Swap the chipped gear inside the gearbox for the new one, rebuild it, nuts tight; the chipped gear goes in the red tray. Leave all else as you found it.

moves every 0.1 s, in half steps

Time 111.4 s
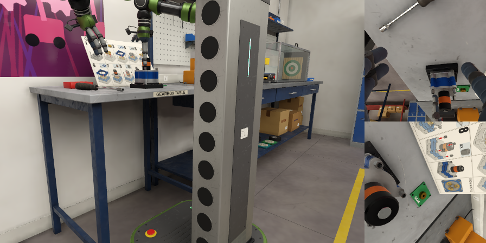C512 R447475560478577560474436572126t500396626i512601629m488601629e538431518 L413478500532593519449500586096t500557646i512444646m488444646e478430430

R617498512501660498500
R618498485501660498500
R613498461501660498500
R603500436500660500500
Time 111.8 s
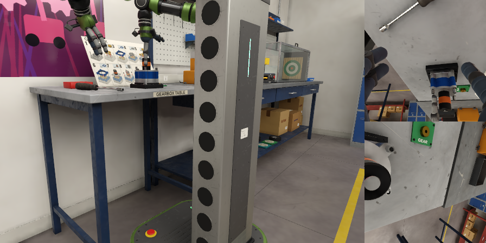C512 R467475558533577555540436566126t500396626i512601629m488601629e539431518 L413478500532593519449500586096t500557646i512444646m488444646e478430430

R588500416500660500500
R567500397500662500500
R541502392500654500500
R518512418498612499500
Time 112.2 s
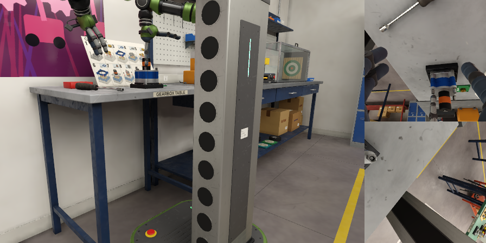C512 R478475542563577510576436511126t500396626i512601629m488601629e540431517 L413478500532593519449500586096t500557646i512444646m488444646e478430430

R506524459498554499500
R498522519498474499500
R489516567501408498500t500501500
R471514596501364496500t500499499
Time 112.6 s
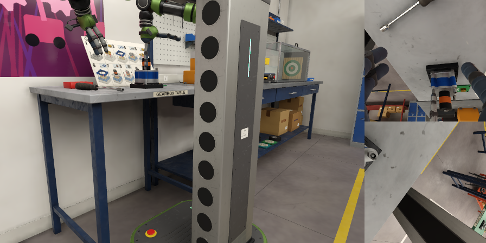C512 R477477545559579517576439521126t500398628i512601629m488601629e540431517 L414478500532593519449500586096t500557646i512444646m488444646e478429430

R447512601503344492500
R426510589505340491500
R406512572506338492500
R393510546508338493500
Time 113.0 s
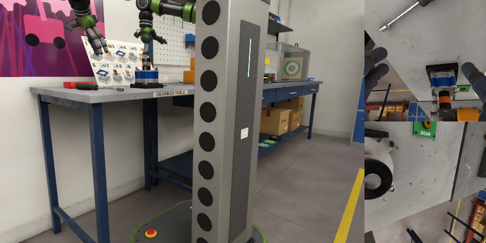C512 R464477559524579556532439572126t500397627i512601629m488601629e540431518 L413478500532593519449500586096t500557646i512444646m488444646e478430430

R386512523508338496500t500499499
R385510495510338497500t500499499
R389510470510338500500
R399512444510338500500
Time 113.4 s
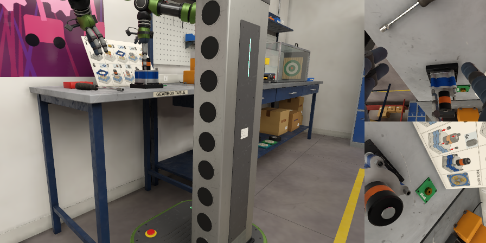C512 R444477559470579554464439571126t500396626i512601629m488601629e537431518 L413478500532593519449500586096t500557646i512444646m488444646e478430430

R414510421510338503500
R435512404509338505500
R458510391507336508500
R483512385505336506500
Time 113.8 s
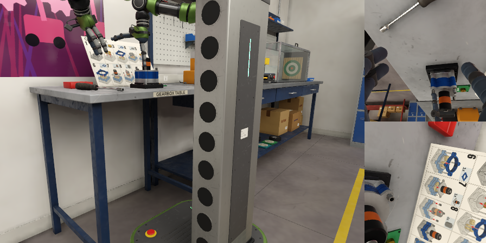C512 R432477542439579511423438517126t500396626i512601629m488601629e536431519 L413478500532593519449500586096t500557646i512444646m488444646e478430430

R510512383504336508500
R536512389503336510500t500501500
R561512398500336510500
R582512414497334510500
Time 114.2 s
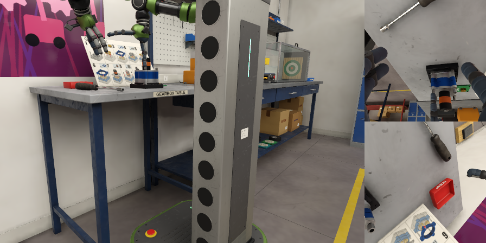C512 R438477523454579460438439451126t500399628i512601629m488601629e536431518 L413478500532593519449500586096t500557646i512444646m488444646e478430430

R597512431495334509500
R608514452494334508500t500497497
R617512477491334505500
R619512503489334504500t500495496
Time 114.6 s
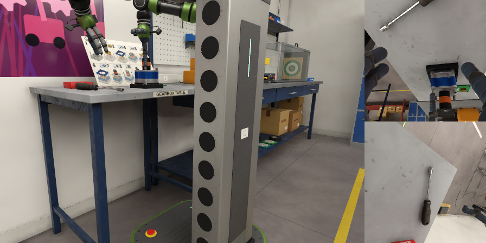C512 R456477516503579439500439421126t500400629i512601629m488601629e538431518 L413478500532593519449500586096t500557646i512444646m488444646e478430430

R616512529489334501500
R608512556488334499500t500494495
R589510574490344497500
R558500563491386495500
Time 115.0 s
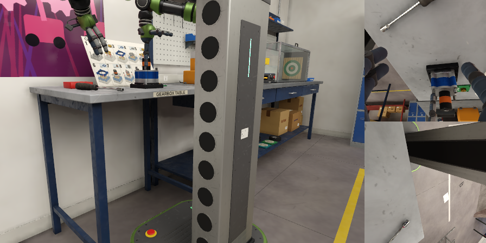C512 R474477524549579463561439450126t500396626i512601629m488601629e540431517 L414478500532593519449500586096t500557646i512444646m488444646e478430430

R529488540491434495500
R512484517
hold
R504492501t500502501
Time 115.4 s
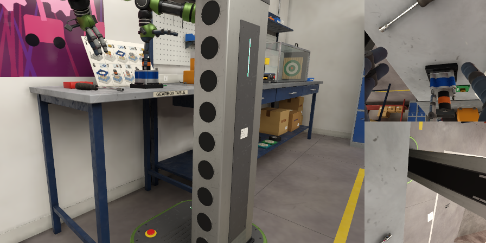C512 R476475528556577470568436464126t500394624i512601629m488601629e540431517 L413478500532593519449500586096t500557646i512444646m488444646e478430430

Rt500503502
hold
Rt500499499
R491500483500526500500
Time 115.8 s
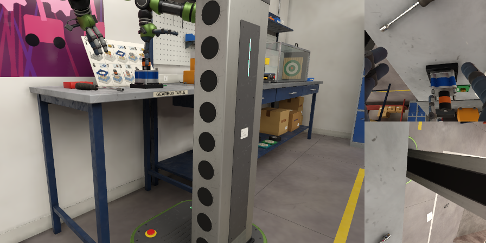C512 R476475528557577470568436465126t500399628i512601629m488601629e539431518 L413478500532593519449500586096t500557646i512444646m488444646e478430430

R469500455501572498500t500497498
R442500435501616498500
R419500435500642500500
R402500450500652500500
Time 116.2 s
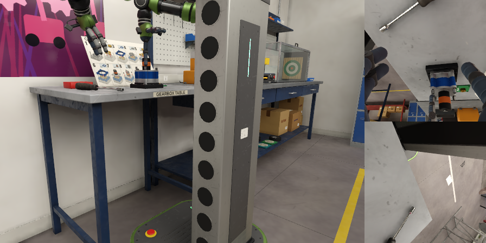C512 R466475518530577443535436432126t500397627i512601629m488601629e539431518 L413478500532593519449500586096t500557646i512444646m488444646e478430430

R392498472499656502500
R386500497500658500500
R387500521500658500500
R395500548500658500500
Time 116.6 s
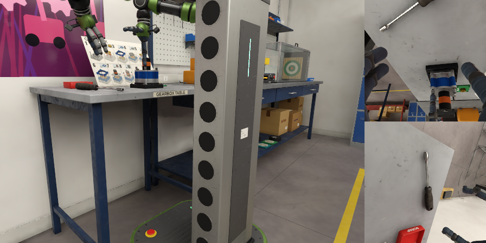C512 R446475517476577441470436430126t500397627i512601629m488601629e538431518 L413478500532593519449500586096t500557646i512444646m488444646e478430430

R410500567502656501500
R427498585502656501500
R448498599502656501500
R470506588502630501500
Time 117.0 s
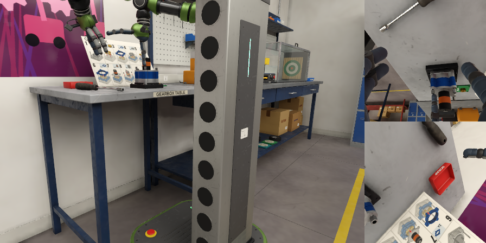C512 R433475532439577481426436478126t500397627i512601629m488601629e537431518 L413478500532593519449500586096t500557646i512444646m488444646e478430430

R489518560502584501500
R501524508502514501500
R512518456500440500500
R530516419499386502500
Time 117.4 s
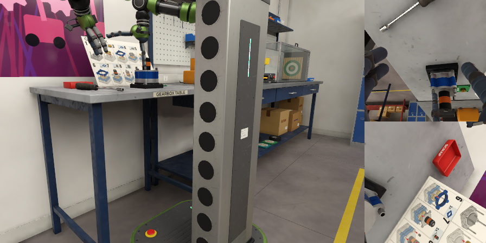C512 R433476533440578485424438482126t500397627i512601629m488601629e537431518 L413478500532593519449500586096t500557646i512444646m488444646e478429430

R551516405498356503500
R576512412495344506500
R596512425495340506500
R610512446494340505500
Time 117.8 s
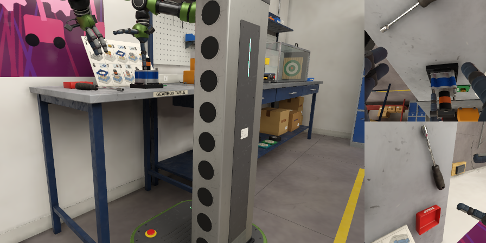C512 R444476518471579446462439431126t500398628i512601629m488601629e537431518 L413478500532593519449500586096t500557646i512444646m488444646e478430430

R619512471492340504500t500499498
R622512496492340501500
R621512523490340500500t500498497
R614510545490340497500t500496496
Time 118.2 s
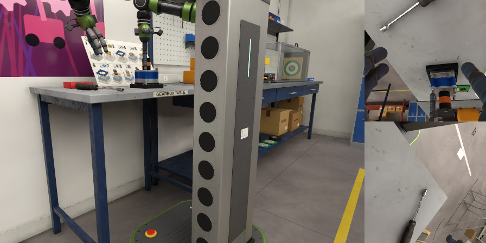C512 R463476517523579444530439426126t500401630i512601629m488601629e539431518 L413478500532593519449500586096t500557646i512444646m488444646e478430430

R601512566491342495500
R578504566492368494500t500493494
R549492548493416492500t500493493
R526484528493460492500t500492493
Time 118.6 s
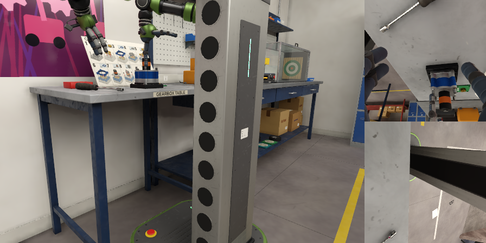C512 R475476527555578470568438462126t500400629i512601629m488601629e540431517 L413478500532593519449500586096t500557646i512444646m488444646e478430430

hold
Rt500495496
Rt500499499
Rt500501501
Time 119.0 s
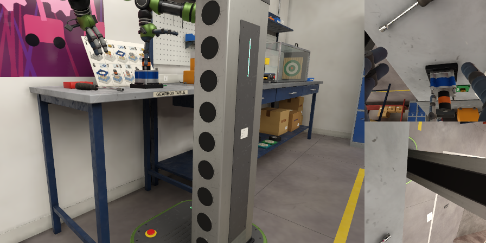C512 R476475528557577470568436465126t500396625i512601629m488601629e539431518 L413478500532593519449500586096t500557646i512444646m488444646e478430430

hold
Rt500501501
hold
R491498483500526500500
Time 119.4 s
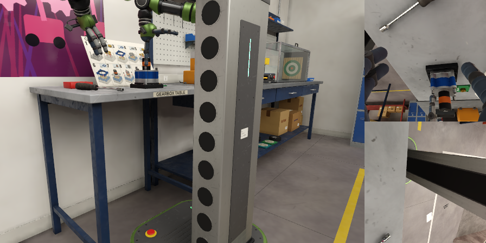C512 R476474528557576470568436465126t500397626i512601629m488601629e539431518 L413478500532593519449500586096t500557646i512444646m488444646e478430430

R469494455500572500500
R443492433500614500500
R421492432500640500500
R408492446500650500500
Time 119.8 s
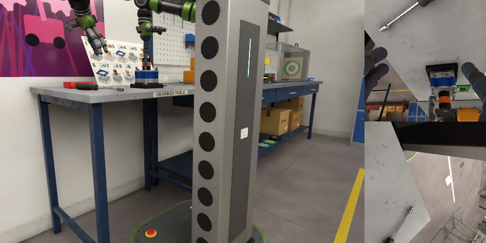C512 R466473518530576443536436432126t500397627i512601629m488601629e539431518 L413478500532593519449500586096t500557646i512444646m488444646e478430430

R402494467500654500500
R402494492500654500500
R410494519500654500500
R423494544502654501500
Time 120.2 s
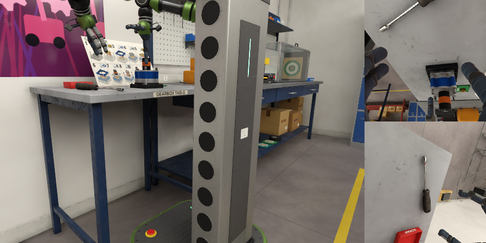C512 R449473516477577440472436429126t500397627i512601629m488601629e540431517 L413478500532593519449500586096t500557646i512444646m488444646e478430430

R439496569502654501500
R458496594502654501500
R479498612502654501500
R499498628500654500500
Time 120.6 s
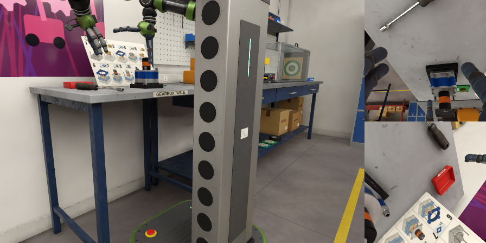C512 R441472532440577479427436475126t500397627i512601629m488601629e543431517 L413478500532593519449500586096t500557646i512444646m488444646e478430430

R520498637502654501500
R542498641502654501500
R562500639502654501500
R579500630502654501500
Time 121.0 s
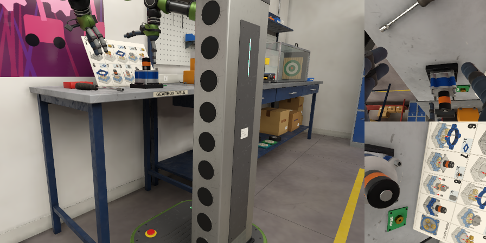C512 R447472556444577532434436539126t500397627i512601629m488601629e546431515 L413478500532593519449500586096t500557646i512444646m488444646e478430430

R593502615500654500500
R605502597500654500500
R612504571501654498500
R614504543501654498500
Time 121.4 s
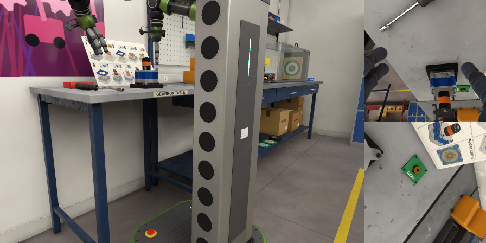C512 R465473573488577563486436576126t500397627i512601629m488601629e546431515 L413478500532593519449500586096t500557646i512444646m488444646e478430430

R613504511501654498500
R609504481501654498500
R600506453501654498500
R586506428501654498500
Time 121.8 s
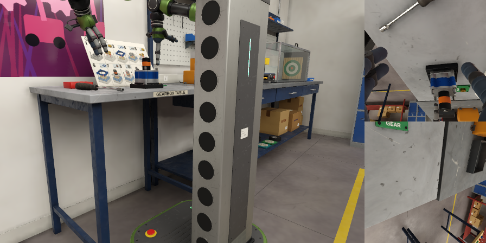C512 R483474570540577550548436560126t500397627i512601629m488601629e546431515 L413478500532593519449500586096t500557646i512444646m488444646e478430430

R570508410500654500500
R548508398500652500500
R524508387500654500500
R506514404500628500500
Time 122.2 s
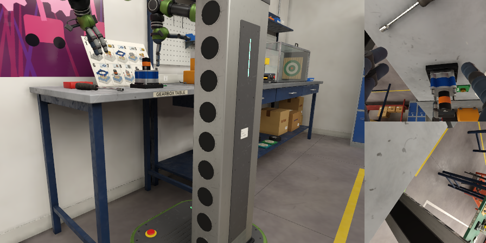C512 R491475553564577503577436503126t500397627i512601629m488601629e546431515 L413478500532593519449500586096t500557646i512444646m488444646e478430430

R498524438500582500500
R500526490500512500500
R503518545498438499500
R497516586500382497500
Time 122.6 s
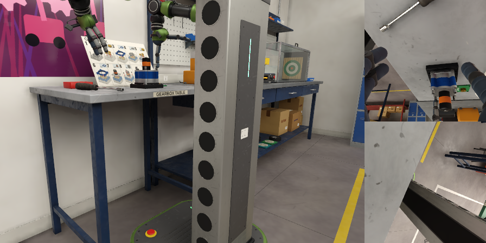C512 R491477551562578500578438498126t500398628i512601629m488601629e547431515 L413478500532593519449500586096t500557646i512444646m488444646e478429430

R479514605499352494500t500498498
R455514607501342493500
R431510596503338490500
R412512578505338491500t500498498
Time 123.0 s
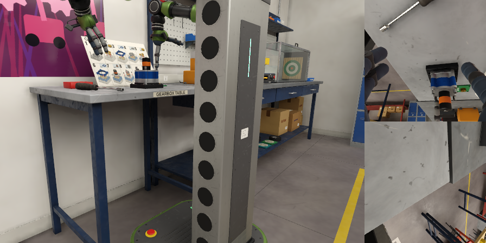C512 R483477569539579547553439559126t500398627i512601629m488601629e547431514 L413478500532593519449500586096t500557646i512444646m488444646e478430430

R397512554506338492500t500498498
R388512530508338493500t500498498
R384512503509338495500
R386512477510336497500
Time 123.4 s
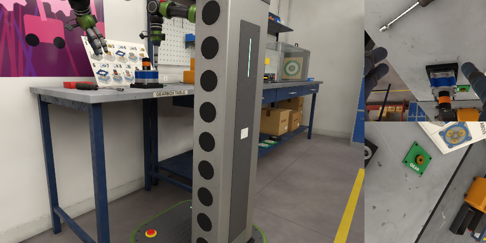C512 R463477574488579560487439578126t500398627i512601629m488601629e544431516 L413478500532593519449500586096t500557646i512444646m488444646e478430430

R396512452510336500500
R410512427509336502500
R428512406510336503500t500497497
R451512394509336505500
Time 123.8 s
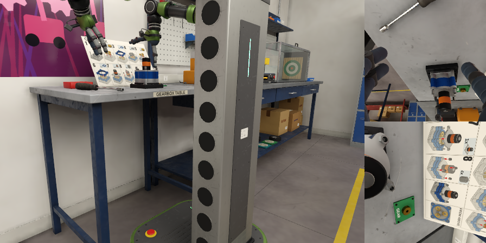C512 R447477562445579528431438539126t500398627i512601629m488601629e543431517 L413478500532593519449500586096t500557646i512444646m488444646e478430430

R477512383508336506500
R502514383505336506500
R528514385504336508500t500496496
R554514395501336508500
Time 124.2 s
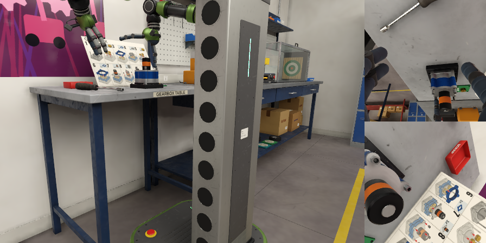C512 R446477542444579475426439471126t500399628i512601629m488601629e543431517 L413478500532593519449500586096t500557646i512444646m488444646e478430430

R578512409498334509500t500495495
R596512428495334509500t500494495
R609512448494334508500t500493494
R619512474492334507500
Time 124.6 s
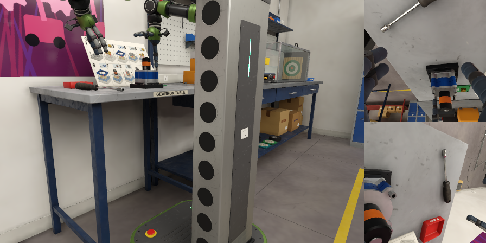C512 R461477529484579441476439425126t500399629i512601629m488601629e544431516 L413478499532593519449500586096t500557646i512444646m488444646e478430430

R623512502491334505500t500492492
R620512528490334503500
R611512553490334500500t500492492
R586506559491362498500
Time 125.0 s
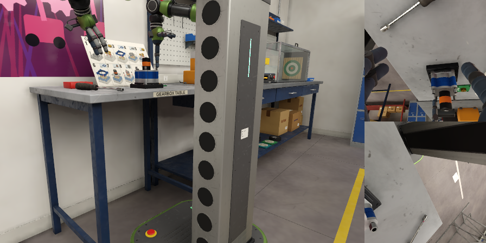C512 R481477532537579451545439435126t500398628i512601629m488601629e547431515 L414478500532593519449500586096t500557646i512444646m488444646e478430430

R553494546491410498500t500492492
R522488527t500492492
R506488512
Rt500499499
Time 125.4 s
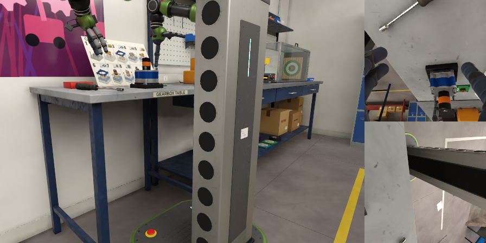C512 R486476538550577460560436452126t500391621i512601629m488601629e547431515 L413478500532593519449500586096t500557646i512444646m488444646e478430430

Rt500504504
Rt500506505
Rt500505504
hold
